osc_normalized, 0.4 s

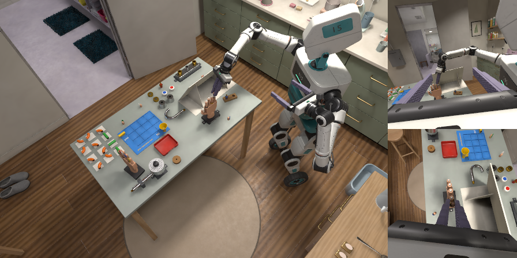R 628 -119 229, 39 12 -91, 29 -96 0, 17. L 326 146 472, 38 -92 -11, -92 -38 -2, 128. Base. Camera 871 992 1526, -4 -56 -83, -98 18 -7

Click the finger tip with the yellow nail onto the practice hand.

[-0.004, 0.000, -0.027, 0.000, 0.000, 0.000, 1.00, 0.000, 0.000, 0.000, 0.000, 0.000, 0.000, -1.00, 0.000, 0.000, 0.000]
